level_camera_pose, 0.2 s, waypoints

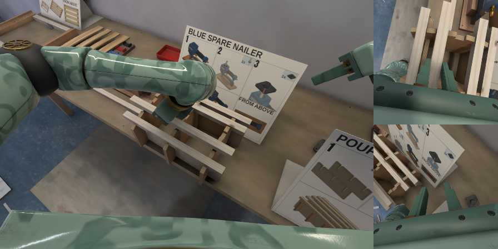R 304 273 304, -21 88 43, 90 0 43, 33. L -76 425 316, -41 87 27, 55 0 84, 21. Base. Head 3 57. Camera 603, -1 84 55, 100 2 0
R576568326479588543590500543033 L481606329459587527555500584021 B500500500 E500500

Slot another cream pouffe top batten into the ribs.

L481608329459587527555500583000
